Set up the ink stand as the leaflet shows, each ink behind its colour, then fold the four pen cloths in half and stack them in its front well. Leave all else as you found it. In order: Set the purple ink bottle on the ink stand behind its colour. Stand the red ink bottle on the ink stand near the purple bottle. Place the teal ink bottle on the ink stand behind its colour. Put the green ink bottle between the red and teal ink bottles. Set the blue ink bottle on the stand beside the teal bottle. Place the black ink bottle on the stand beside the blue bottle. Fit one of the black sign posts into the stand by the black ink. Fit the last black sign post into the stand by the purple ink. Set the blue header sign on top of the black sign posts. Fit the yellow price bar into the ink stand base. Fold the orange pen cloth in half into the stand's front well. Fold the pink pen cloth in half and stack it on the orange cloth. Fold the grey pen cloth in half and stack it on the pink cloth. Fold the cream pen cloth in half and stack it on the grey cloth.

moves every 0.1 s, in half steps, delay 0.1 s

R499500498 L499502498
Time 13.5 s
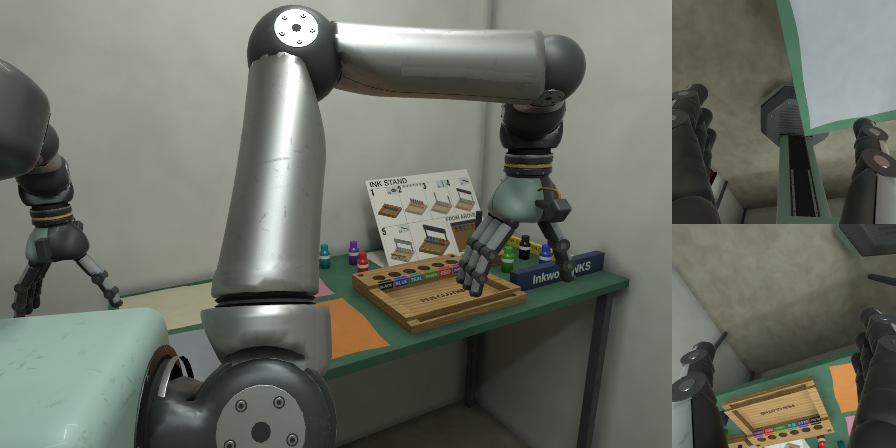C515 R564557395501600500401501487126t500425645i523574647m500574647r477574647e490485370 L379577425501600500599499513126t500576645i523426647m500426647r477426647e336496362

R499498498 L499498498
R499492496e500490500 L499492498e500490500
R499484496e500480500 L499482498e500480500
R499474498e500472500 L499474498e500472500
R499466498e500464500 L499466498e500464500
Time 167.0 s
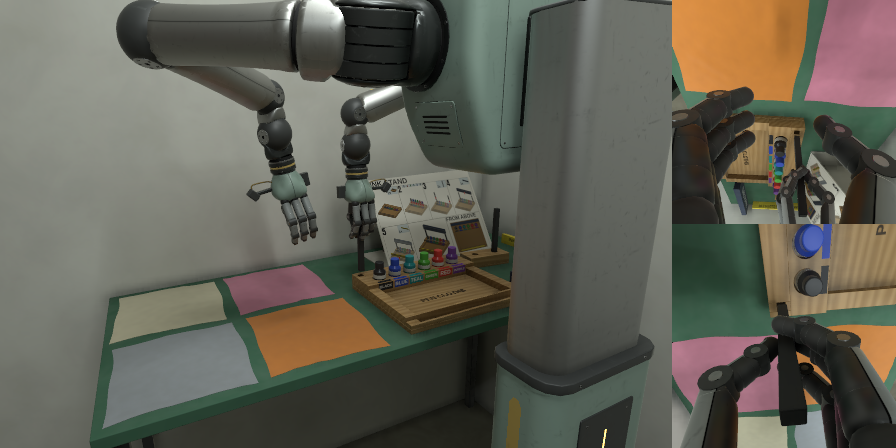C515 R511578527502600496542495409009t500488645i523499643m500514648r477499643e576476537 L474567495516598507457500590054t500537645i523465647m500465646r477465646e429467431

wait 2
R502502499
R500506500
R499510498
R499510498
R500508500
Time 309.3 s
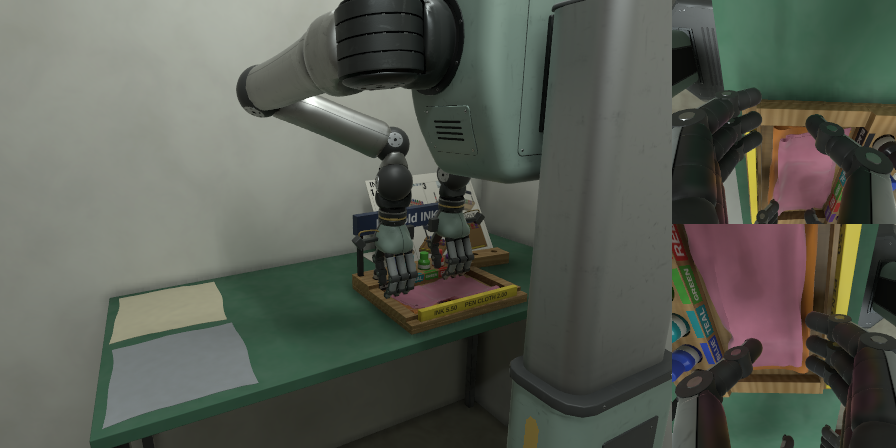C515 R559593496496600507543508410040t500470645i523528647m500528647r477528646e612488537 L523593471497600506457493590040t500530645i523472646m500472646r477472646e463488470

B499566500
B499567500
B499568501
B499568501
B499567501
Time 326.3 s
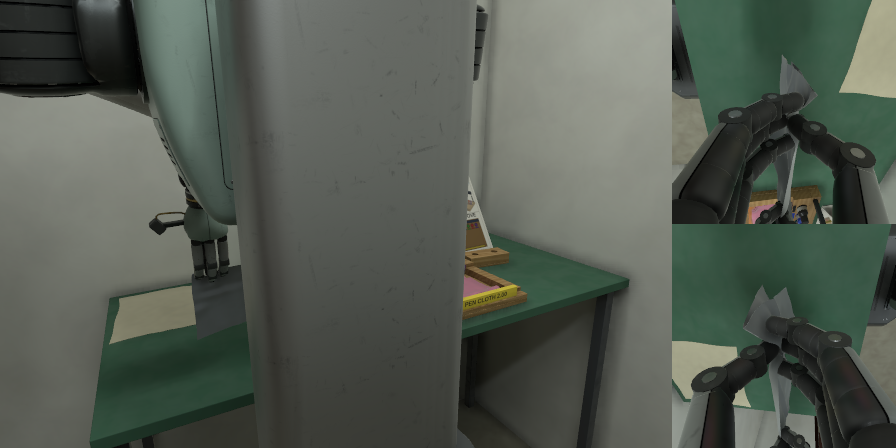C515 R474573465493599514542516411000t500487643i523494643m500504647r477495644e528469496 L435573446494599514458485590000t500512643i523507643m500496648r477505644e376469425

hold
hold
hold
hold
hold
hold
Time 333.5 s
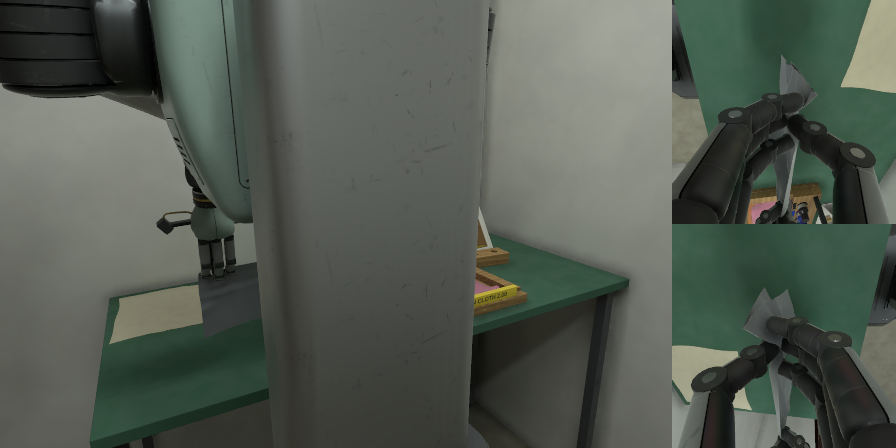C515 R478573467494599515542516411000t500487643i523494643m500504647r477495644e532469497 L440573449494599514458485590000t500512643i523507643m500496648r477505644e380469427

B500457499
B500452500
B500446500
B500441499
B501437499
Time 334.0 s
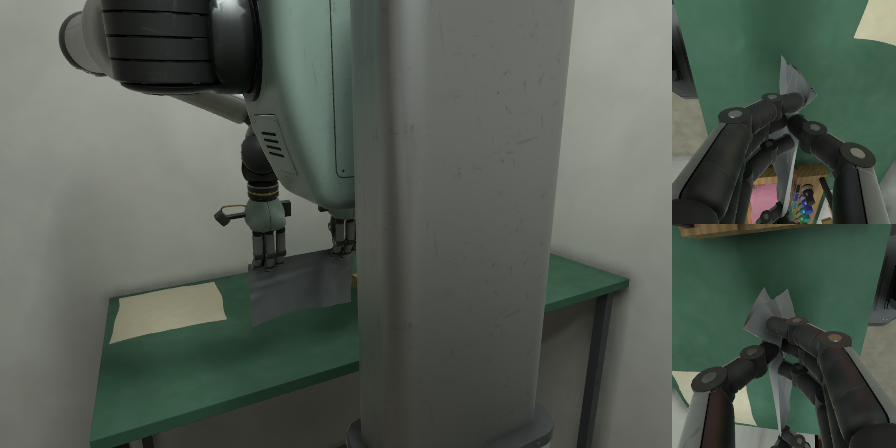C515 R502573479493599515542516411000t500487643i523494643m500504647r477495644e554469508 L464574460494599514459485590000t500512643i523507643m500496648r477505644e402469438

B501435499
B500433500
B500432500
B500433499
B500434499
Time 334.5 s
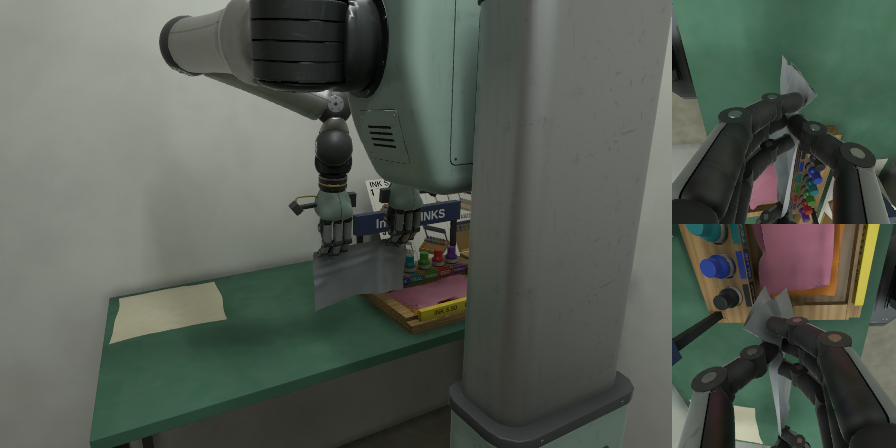C515 R536573495493599514542516411000t500487643i523494643m500504647r477495644e587469524 L497574476494599514459485590000t500512643i523507643m500496648r477505644e435469454

B500437499
B500441499
B500445499
B500450500
B500456500
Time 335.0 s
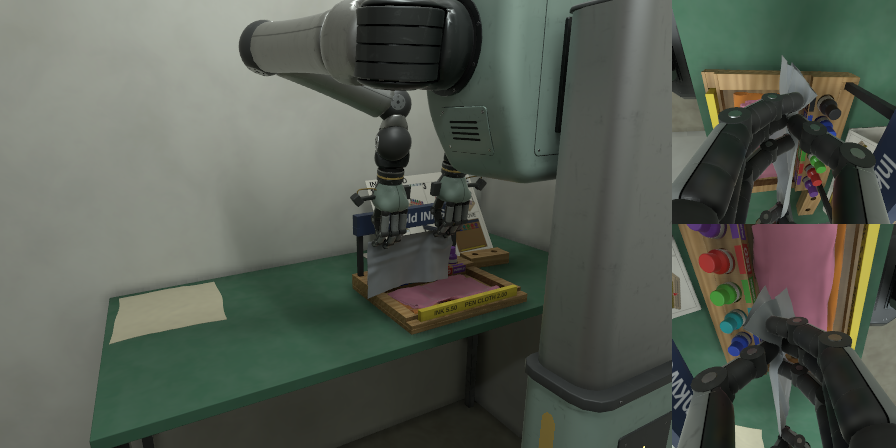C515 R567573510493599514541516410000t500487643i523494643m500504647r477495644e618469538 L528574491494599514459485590000t500512643i523507643m500496648r477505644e466469469

B500463500
B500471499
B500479499
B500487500
hold
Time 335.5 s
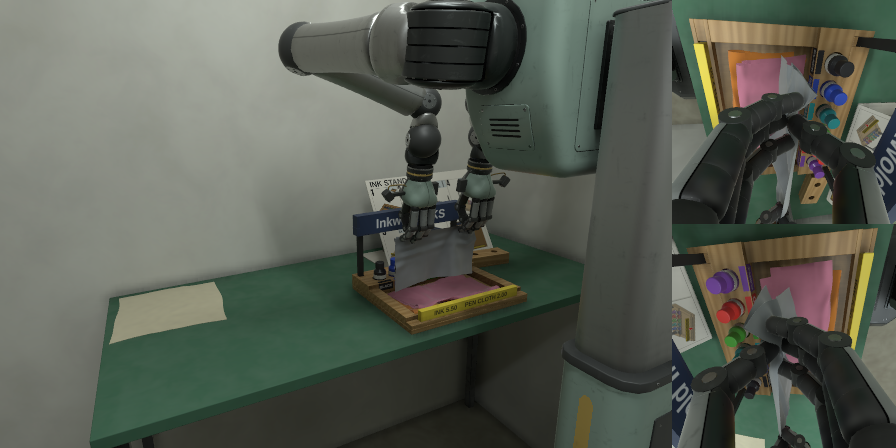C515 R582573517493599514541516410000t500487643i523494643m500504647r477495644e636469547 L544574499494599514459485590000t500512643i523507643m500496648r477505644e483469478

hold
hold
hold
hold
hold
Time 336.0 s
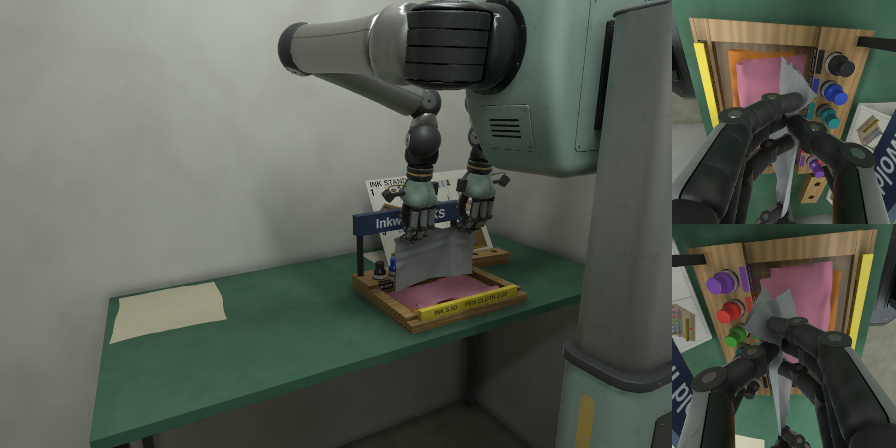C515 R582573517493599515541516410000t500487643i523494643m500504647r477495644e636469547 L543574498494599514459485590000t500512643i523507643m500496648r477505644e484469478

hold
hold
hold
hold
hold
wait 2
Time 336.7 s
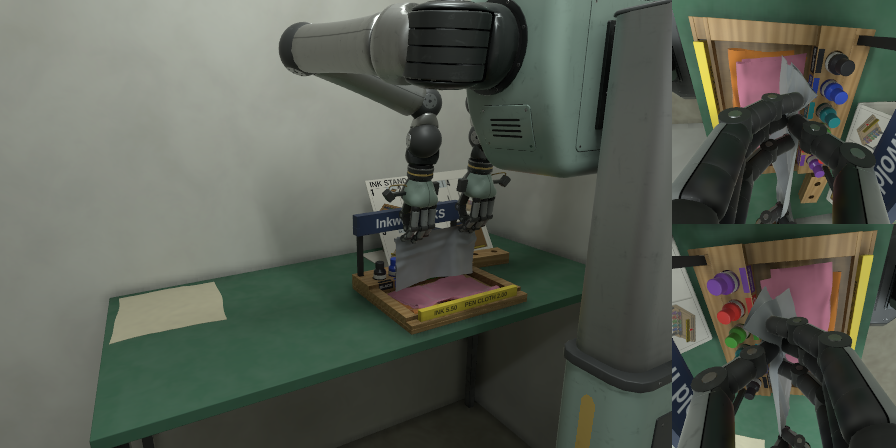C515 R582573517493599514541516410000t500487643i523494643m500504647r477495644e637469547 L543574498494599514459485590000t500512643i523507643m500496648r477505644e484469478

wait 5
R499502503 L499502503
R496502508 L498502507
R497504514 L497504514503500501500
R494504519503500501500 L495504521
R492504524 L494504525503498501500
R490506527503498501500 L495506527503498501500
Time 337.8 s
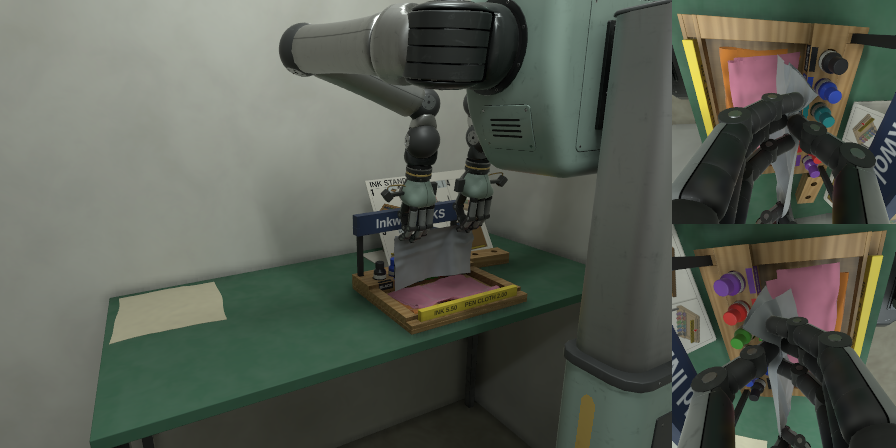C515 R581574520493599515541517410000t500487643i523494643m500504647r477495644e638469547 L543574502493599515459484590000t500512643i523507643m500496648r477505644e484469478

R491508529503498501500 L493508528503498503500
R490510527503500503500 L492510526503498503500
R493518517503500503500 L496518518504500501500
R496526508505500502500 L498528507504500501500
R501528496505500502500 L502530495505500502500
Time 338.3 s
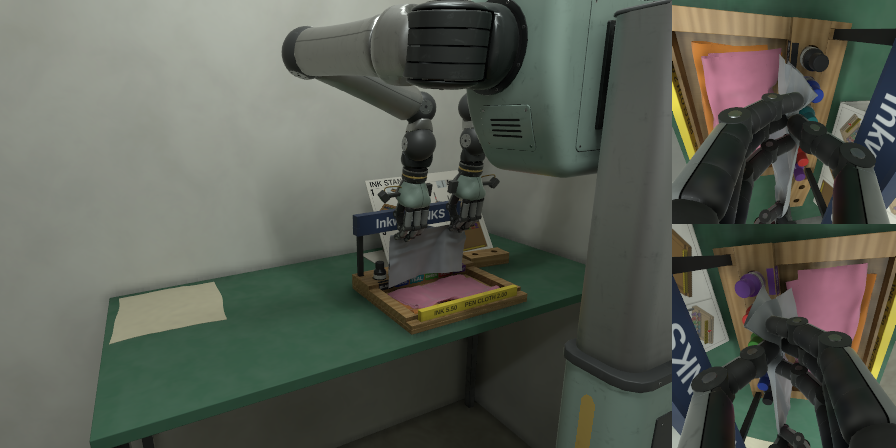C515 R578576528491598517542519411000t500487643i523494643m500504647r477494644e640471548 L541577509492598517458481589000t500512643i523507643m500496648r477506644e485471479

R506528487505500502500 L506528487505500502500
R510528481505500502500 L510528480505500502500
R511526477505500502500 L510526480505500502500
R509524478 L510524480
R509524478503500501500e486512497 L509524478503500501500
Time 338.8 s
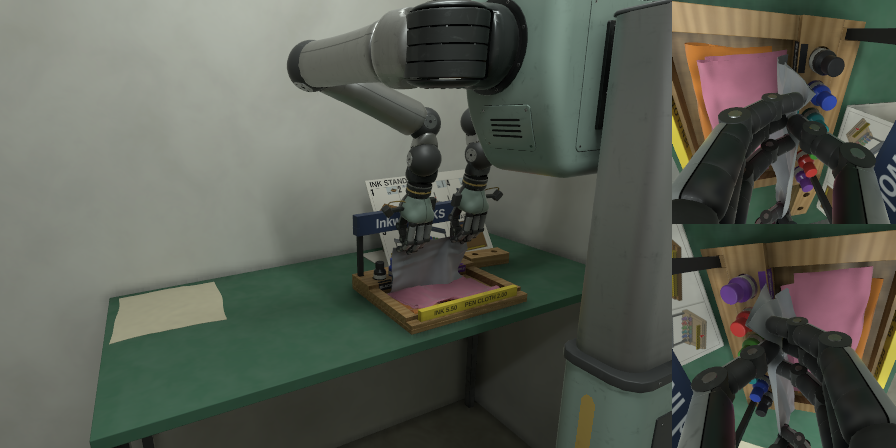C515 R580584525490597522541524412000t500487643i523494643m500504647r477494644e637477548 L542584507489597522459476588000t500512643i523507643m500496648r477506644e488477481

R511524477503500503500 L510524475504500501500
R511524477503500503500 L512524474504500501500
R512524474503500501500 L511524477503500503500e517516513
R511524477504500501500 L511524477503500503500e520514514
R511524477504500501500 L511522477504500501500
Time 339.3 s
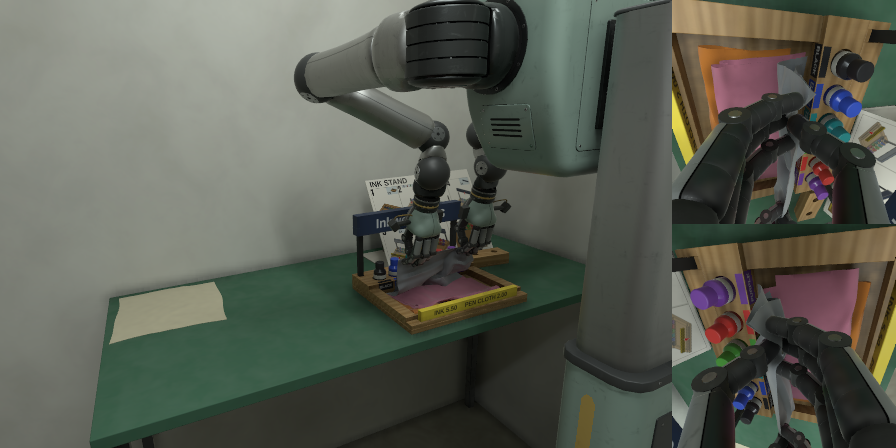C515 R582590519488596524541527413000t500487643i523494643m500504647r477494644e634482547 L545591501488596524459473587000t500512643i523507643m500496648r477506644e491483484

R510522475503500501500 L510522475504500501500
R512520474503500503500 L512522474
R512520474505500502500 L512522474503500501500
R512522474 L512520474505500502500
R512522474503500501500 L510520475505500502500
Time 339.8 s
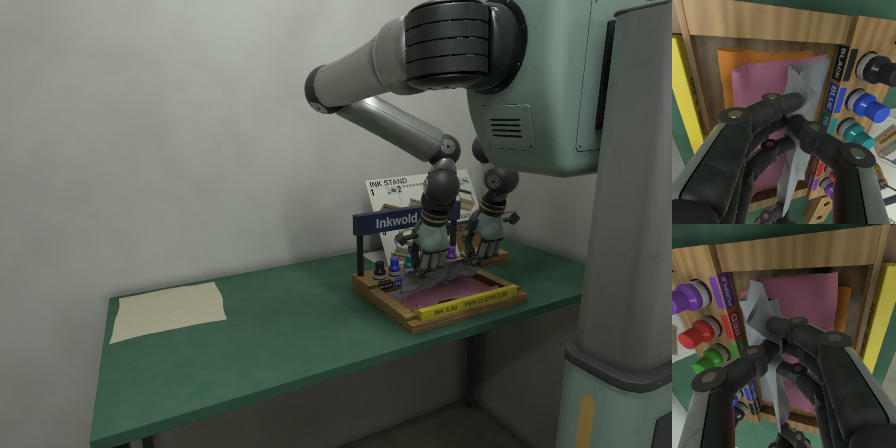C515 R585596513487595528541531414000t500487643i523494643m500504647r477494644e629489546 L548596494487595528459470586000t500512643i523507643m500496648r477506644e496489486

R510518480503500503500i500499500 L509518478
R508514482 L508516482503500501500
R508510487503500501500 L506510487
R505508490 L503508490
R502504493502500499500 L502506493
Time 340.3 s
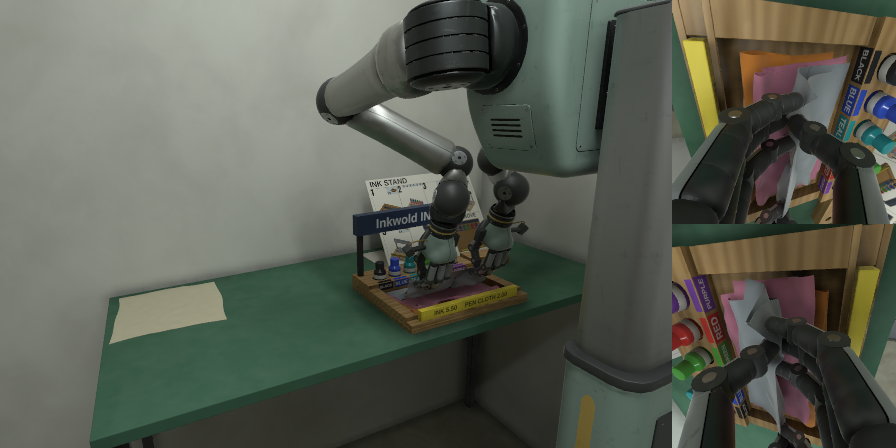C515 R588600508485594530540534415000t500487643i523493643m500504647r477494644e625495544 L550600489486594531460466585000t500512643i523507643m500496648r477506644e501494488

hold
hold
hold
R500502500
L500500500
R499498503 L499498503
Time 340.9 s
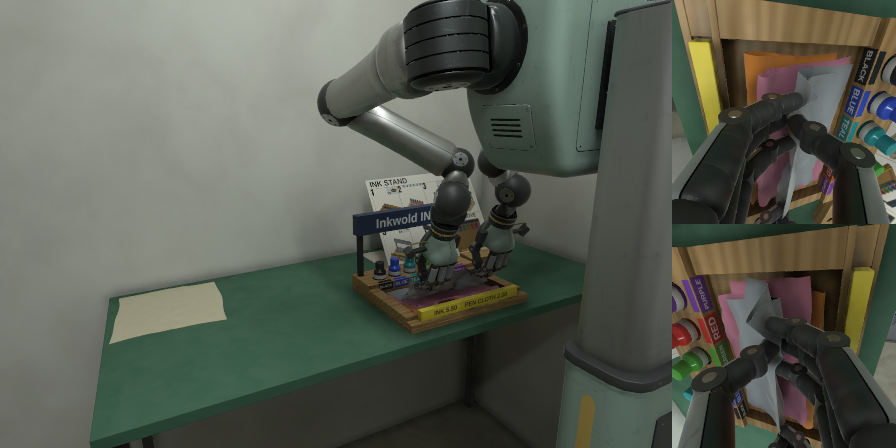C515 R588601507485594531540534415000t500487643i523493643m500504647r477494644e624496544 L551601489486594530460466585000t500512643i523507643m500496648r477506644e502495488

R496494508 L498498505
R494488513497500499500 L496494508
R492484518 L494490513498500501500
R488482521497500499500 L493490517497500499500
R487480524497500499500e516466509 L494488519
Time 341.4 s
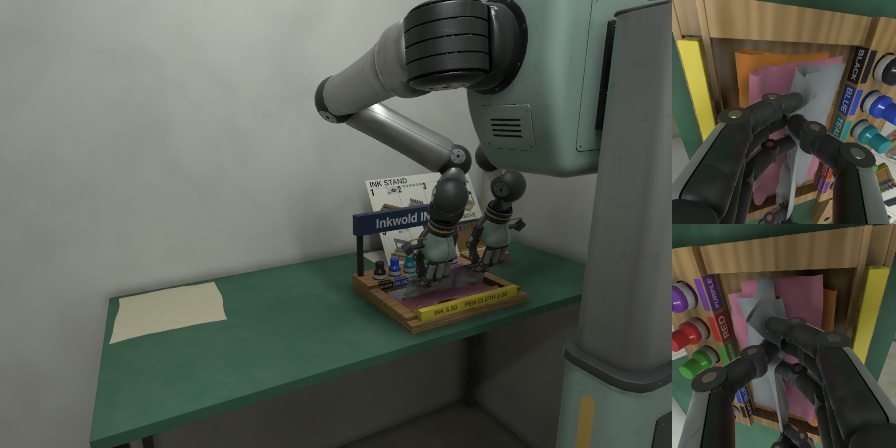C515 R587598510486594530540533415000t500487643i523493643m500504647r477494644e627492545 L549599491486594530460467585000t500512643i523507643m500496648r477506644e500493487

R486478526497500499500 L492486520497500499500
R486476526496500499500 L493486517
R488478526495500498500 L493486517497500497500
R488478526495500498500 L492484518
R486478526 L492486518496500499500e486476497
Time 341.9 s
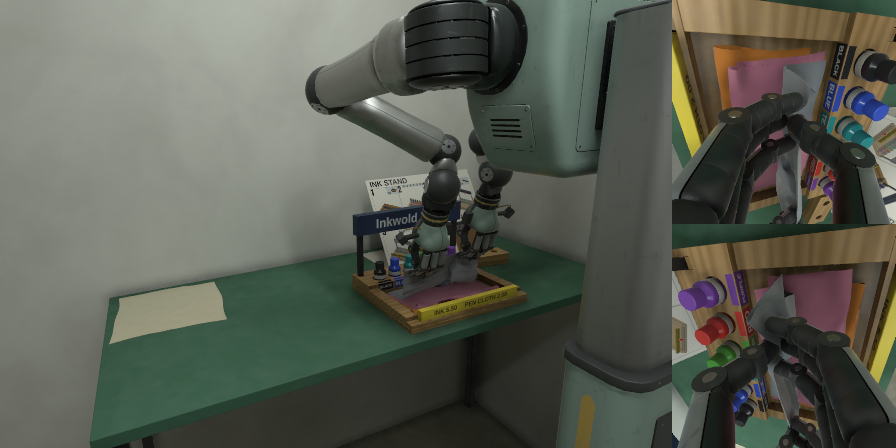C515 R583591518487596526541529413000t500487643i523493643m500504647r477494644e632484547 L548595497487595527459470586000t500512643i523507643m500496648r477507644e495488485

R485478524497500499500 L493486517496500499500e489476498
R488480521497500497500 L495486515497500499500e490480495
R491484516497500499500 L495490510
R493490511497500499500 L496494508497500499500
R496494508 L498496505
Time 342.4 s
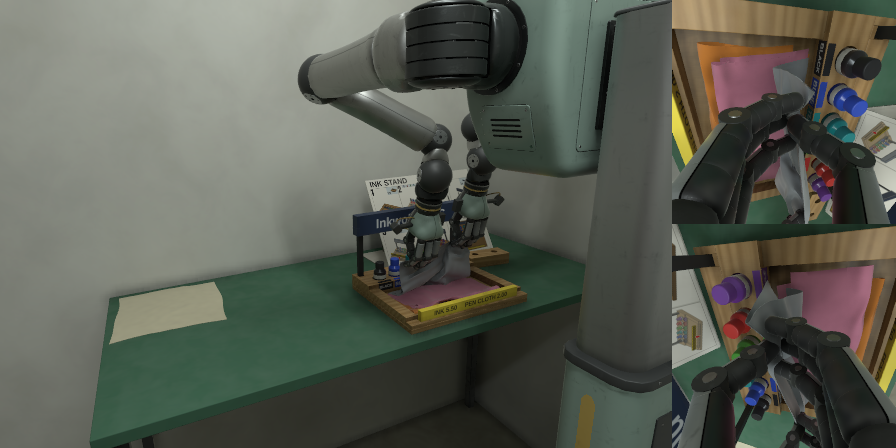C515 R579586524489597523541525413000t500487643i523493643m500504647r477494644e636478547 L546591501488596525459473587000t500512643i523507643m500496648r477507644e492483484

R498498505
R500500500
hold
L499502498
hold
R502504495 L501504496
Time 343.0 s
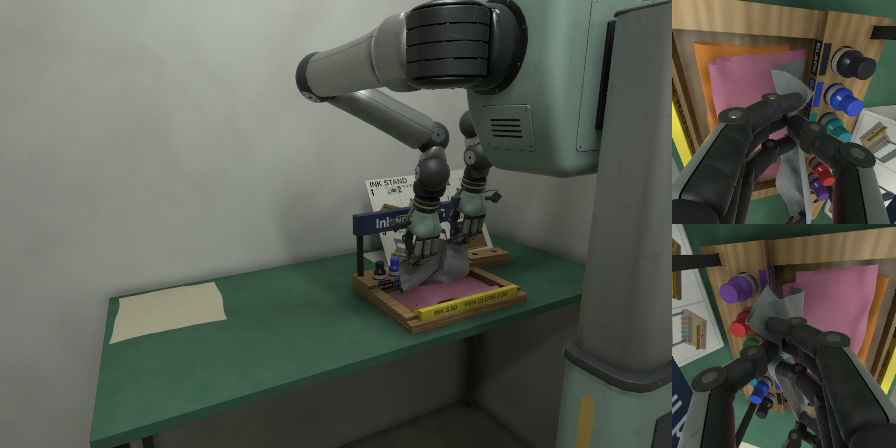C515 R579585526490597522541525412000t500487643i523493643m500504647r477494644e636477548 L545591502489597524459474587000t500512643i523507643m500496648r477507644e491482484

R503508490 L504506492
R504514488501500502500 L504508488503500501500
R507516485503500501500 L505510485
R508520482503500501500 L505514485504498501500
R508522482503500501500 L507516483
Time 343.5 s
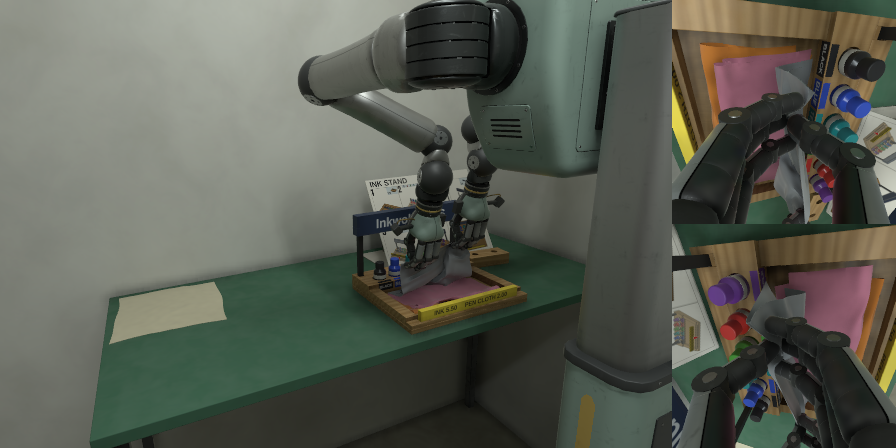C515 R580587523489597523541526413000t500487643i523493643m500504647r477494644e635479547 L546592500488596525459473587000t500512643i523507643m500496648r477507644e492484484

R508522482503500503500 L507516483503500501500
R508524480505500502500 L507516483503500503500
R510524480 L507516483503500503500
R510524481505500502500e483516495 L508516482503500501500
R510524481505500502500 L507518483504500501500
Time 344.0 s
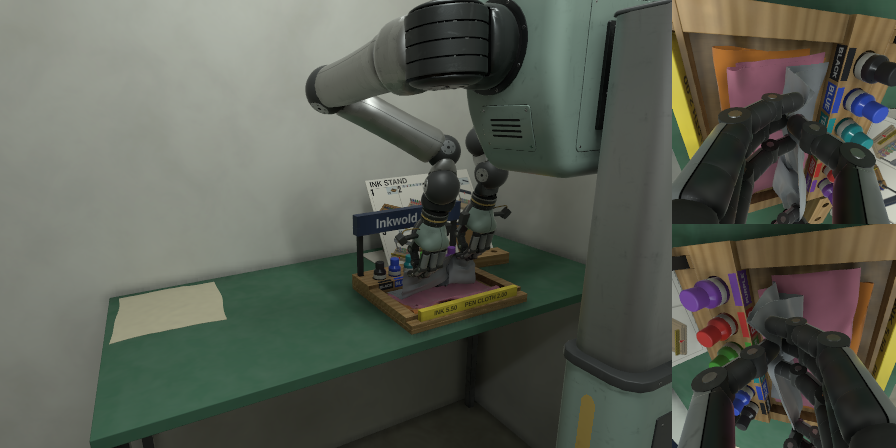C515 R582594518488596526541529413000t500487643i523493643m500504647r477494644e633485547 L548597496487595528459469586000t500512643i523507643m500496648r477507644e496488486

R508524480505500502500 L505518483
R508524482505500502500 L507516483503500501500
R510524481505500502500 L509516484505500502500
R509520484 L508516487505500502500
R508516487503500501500 L506514487503500501500
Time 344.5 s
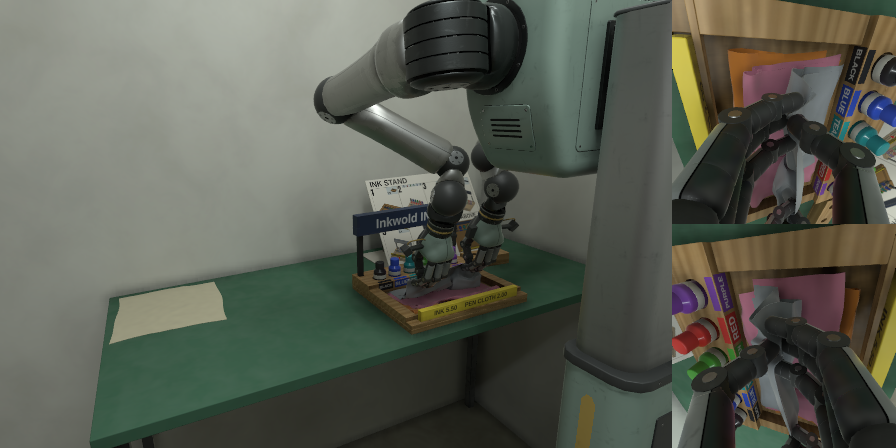C515 R585600514485594531540534415000t500487643i523493643m500504647r477494644e628492545 L550601492485594531459466585000t500512643i523507643m500496648r477507644e500493487

R503512490 L503510490503500501500
R501510491503500501500 L500506494
R502506495
L501502497
hold
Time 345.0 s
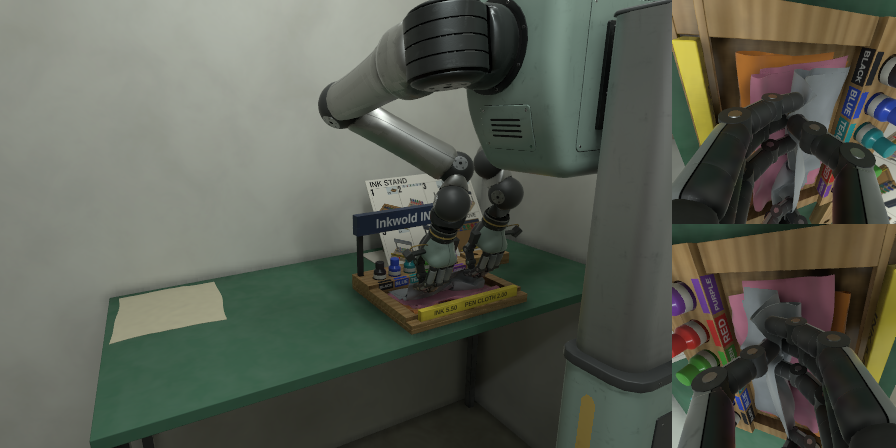C515 R585602512485593532540536416000t500487643i523493643m500504647r477494644e627495544 L550603490485593533460464584000t500512643i523507643m500496648r477507644e502496488

hold
R501502497i500501500 L501502497r500500499
Rt500504498i500509502m500497498r500508502 L501502496t500497498i500492502m500502497r500492501
R502502495t500492501i500518503m500513500r500518503 L501500496t500509501i500482502m500487499r500483502
R502502495t500484502i500530503m500523499r500531503 L501500496t500517502i500471503m500477499r500470503
Rt500482502i500524502m500522499r500524501 Lt500519503i500477502m500478500r500476502
R501502497t500487502i500520501m500517500r500519501 L501502497t500513501i500479501m500484500r500479501
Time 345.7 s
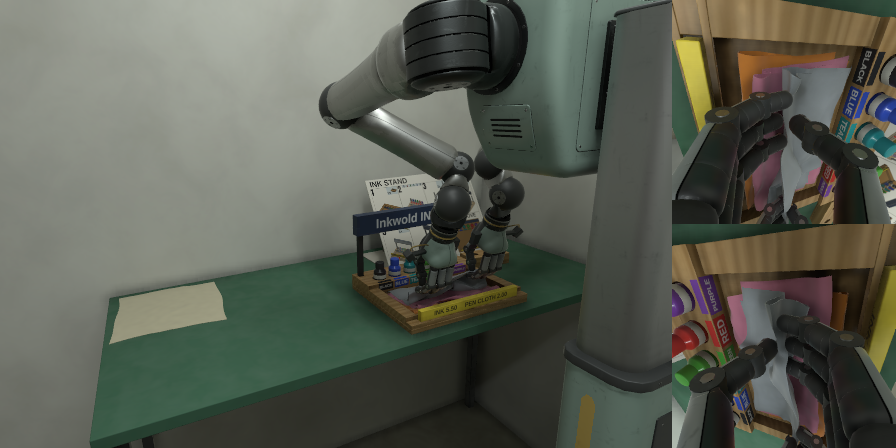C515 R586602512485593532540536416011t500483644i523508646m500512647r477508646e627496544 L550602490485593532460464584011t500517643i523494645m500488646r477493645e502496488

Ri500511500m500508500r500511500 Lt500507501
Rt500498500 Li500492500m500497500
Rt500499500 Lt500501500
hold
hold
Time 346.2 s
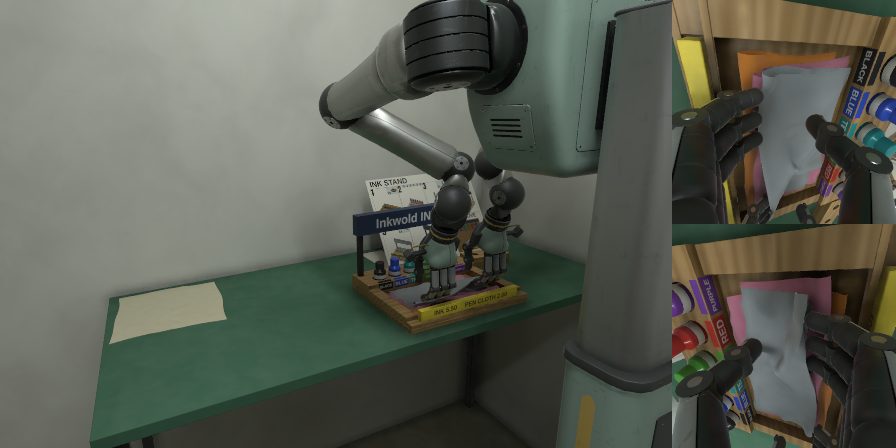C515 R586603512485593532540536416040t500470645i523528646m500528647r477528647e627496544 L550603490485593532460464584040t500530645i523472646m500472647r477472646e502496488

R501500497 L501500496498502501500
R502500495497500499500 L502500495497502499500
R505500490495500498500 L502500493495500498500
R507500489492500496500 L501498491493500498500
R506500487492500496500 L503498490492500496500
R506500487490500497500 L503498490492500496500
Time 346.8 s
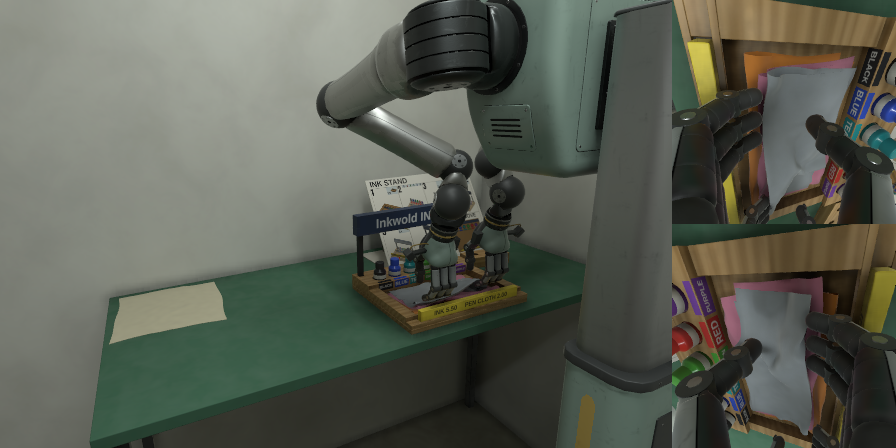C515 R587602510486595529541532414040t500470645i523528646m500528647r477528647e628495545 L551602489486595529460468586040t500530645i523472646m500472647r477472646e501495487

R507500485490500495500 L502498489490500495500
R507498485490500495500 L502496489490500495500
R507494483490500495500 L500492489490500495500
R508490482492500494500 L502490487490500495500
R507488483492500494500 L500488487490500495500e485478495
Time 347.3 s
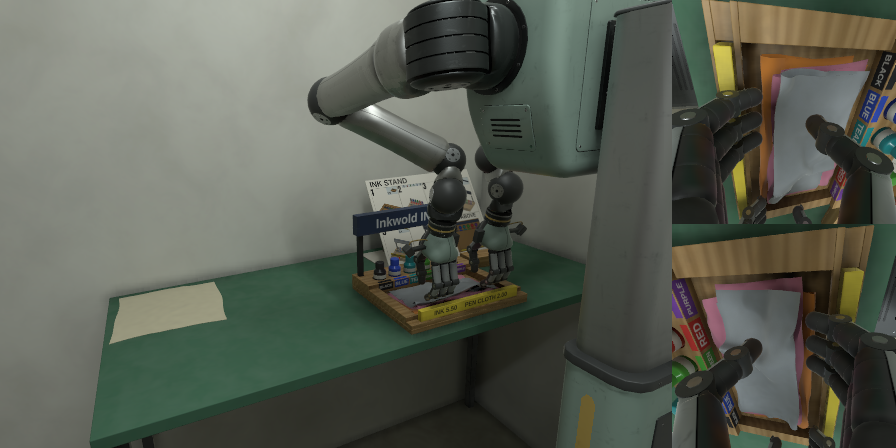C515 R589601506490598520542522412040t500470645i523528646m500528647r477528647e631494545 L551601486490597520459478588040t500530645i523472646m500472647r477472646e496493485

R503486486490500495500 L499486490490500495500e483478493
R499480492490500495500 L495482493490500497500
R495476498490500495500 L492478496490500497500
R494476500492500496500 L491480499492500496500
R494480502494500496500 L494484500494500496500
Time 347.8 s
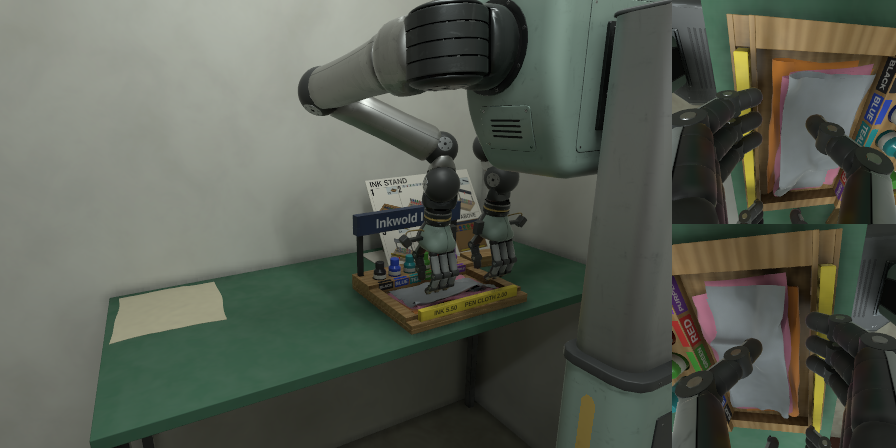C515 R589596503495599511542512410040t500470645i523528646m500528647r477528647e632489546 L550596484494599511458488590040t500530645i523472646m500472647r477472646e491488483

R496486501495500498500 L497488497495500498500
R498492501 L497492499
L500498500497500499500
R499500498499500498500
hold
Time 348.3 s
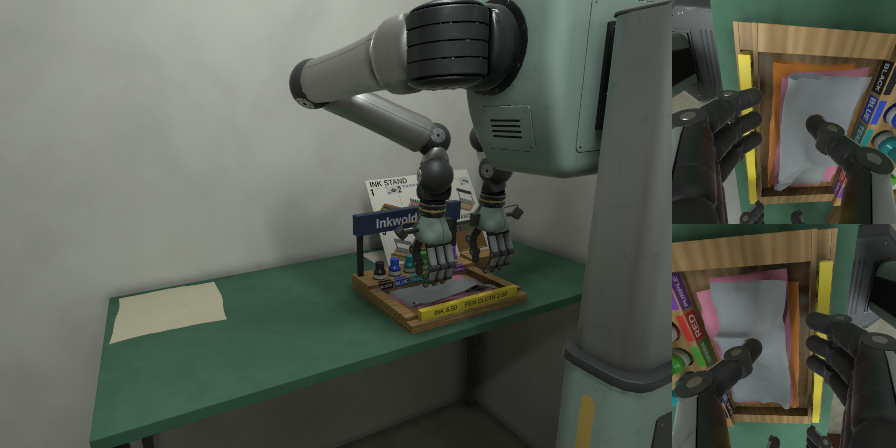C515 R588592504497600507542508410040t500470645i523528646m500528647r477528647e633486547 L549592484497600506458493590040t500530645i523472646m500472647r477472646e488485481

hold
hold
hold
B501502501
R501502497 B504508504
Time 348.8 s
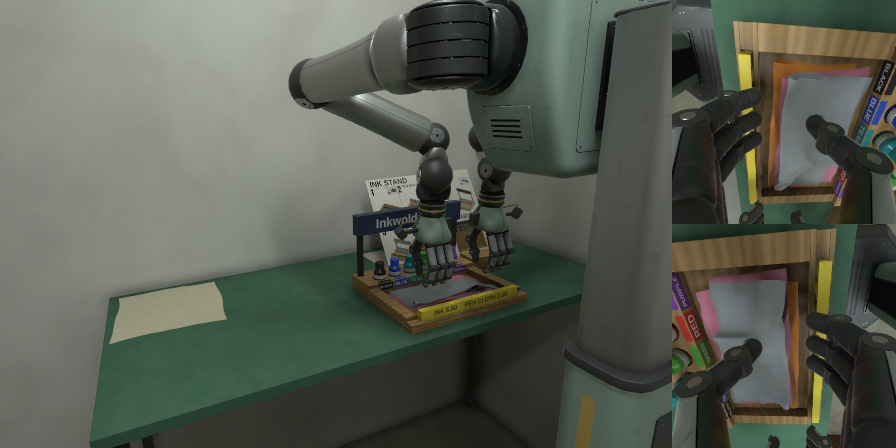C515 R588592504497600506543507410040t500470645i523528646m500528647r477528647e632486547 L549593484497600506458493590040t500530645i523472646m500472647r477472646e488485481

B509517509
R495502498500500500500 L495502498 B514526513
R493502498 B518535517
B521542521
B524548525
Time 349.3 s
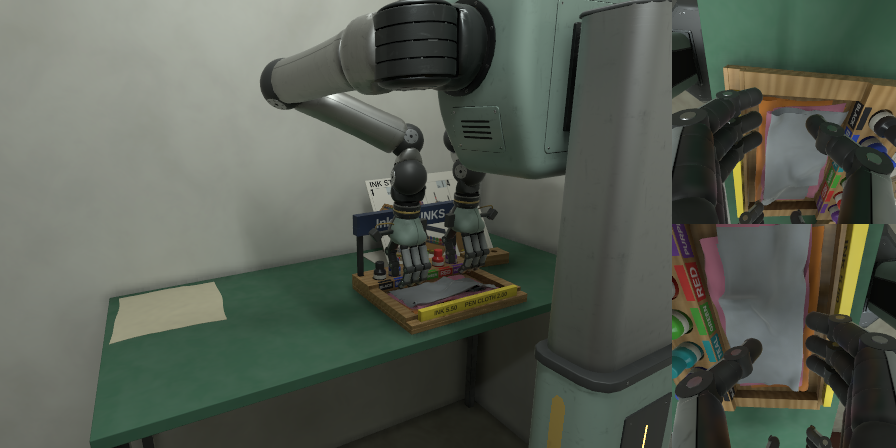C515 R569593504497600506547507412040t500470645i523528646m500528647r477528647e616486548 L532592482496600506454493588040t500530645i523472646m500472647r477472646e473485477

B526552527
B528556529
B529558530
B530560531
B529559530
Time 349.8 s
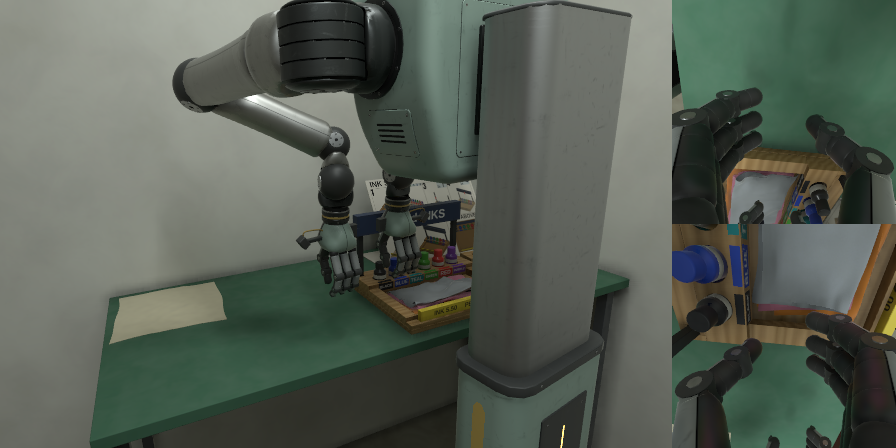C515 R526593500496600506556507417040t500470645i523528646m500528647r477528647e569486549 L491592474496600506444493583040t500530645i523472646m500472647r477472646e435485463

B529559530
B527556528
B525551527
B523545524
B520539520
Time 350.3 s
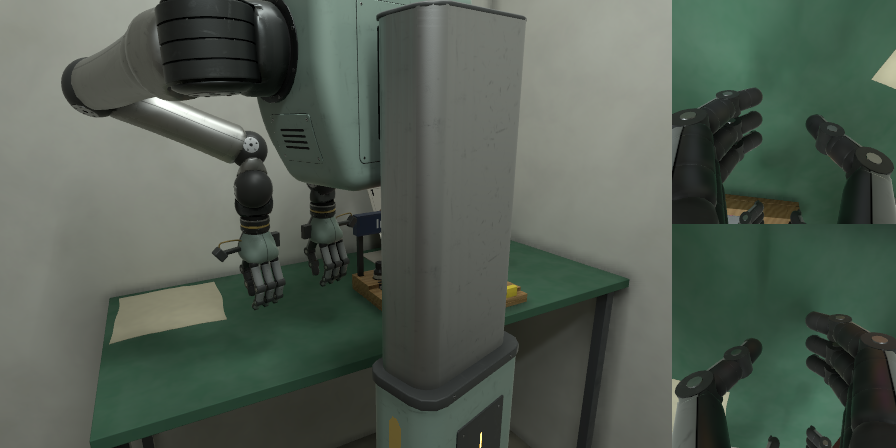C515 R484592490496600506565507424040t500470645i523528646m500528647r477528647e520486545 L451593461496600505436493576040t500530645i523472646m500472647r477472646e396485444

B517532516
B513524513
B508515508
B503506503
hold
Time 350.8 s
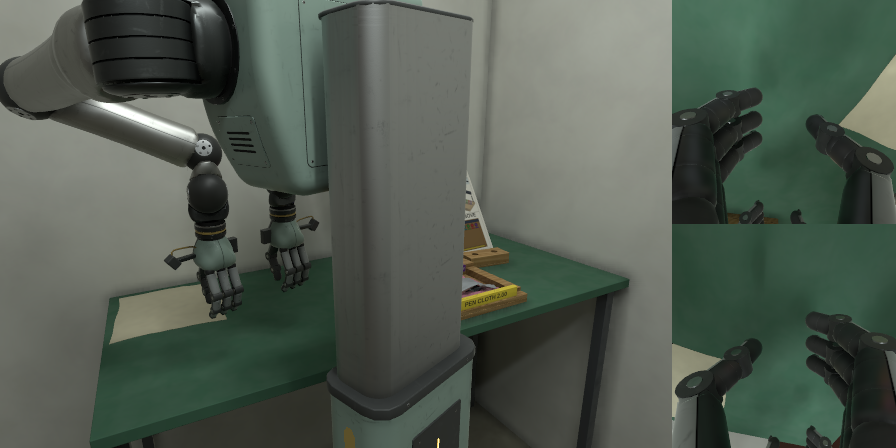C515 R464593485496600505568507427040t500470645i523528646m500528647r477528647e495486540 L434593454495600505432493573040t500530645i523472646m500472647r477472646e377485433

hold
hold
hold
hold
hold
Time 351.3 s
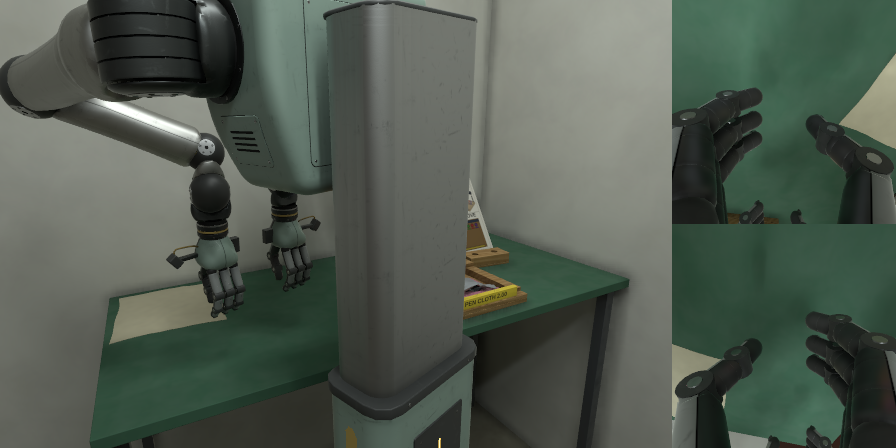C515 R465593485495600505568507427040t500470645i523528646m500528647r477528647e495486540 L435592454495600505432493573040t500530645i523472646m500472647r477472646e377485433

hold
R494504502500502500500t500499500i500501500m500501500r500501500 L493502505500502500500t500502500i500498500m500498500r500498500
R483506506500504500500t500495500i500505500m500505500r500504500 L481506511500504500500t500505500i500495500m500495500r500495500
R470508511500506500500t500492500i500508500m500508500r500508500 L466508518500504500500t500509500i500491500m500491500r500491500
R461508516497506499500t500489500i500511500m500511500r500511500 L455510523497506499500t500511500i500489500m500489500r500489500
